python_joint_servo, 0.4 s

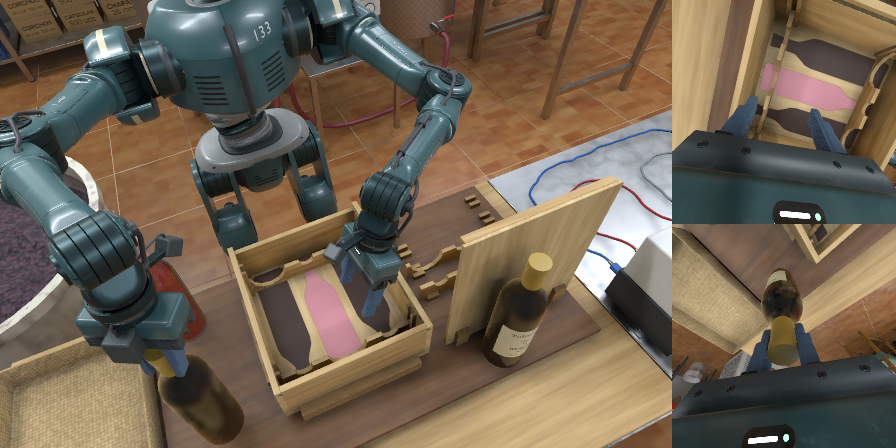R joints 107 24 -98 49 -85 94 -129, 633 -252 341, 12 -7 -99, 46 89 -1, 30. L joints 77 23 -75 76 83 -78 -35, 558 41 186, 9 -32 -94, -99 -8 -7, 71. Torso joints 462. Base. Camera 948 -95 876, -61 18 -77, 39 92 -9
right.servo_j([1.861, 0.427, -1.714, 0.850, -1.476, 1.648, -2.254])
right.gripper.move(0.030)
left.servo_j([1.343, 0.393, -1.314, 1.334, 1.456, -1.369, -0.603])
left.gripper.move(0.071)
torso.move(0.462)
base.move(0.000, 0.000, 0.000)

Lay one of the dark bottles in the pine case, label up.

right.servo_j([2.018, 0.442, -1.708, 1.088, -1.386, 1.795, -1.753])
right.gripper.move(0.000)
left.servo_j([1.200, 0.582, -1.204, 1.629, 1.470, -1.131, -0.497])
left.gripper.move(0.104)
torso.move(0.463)
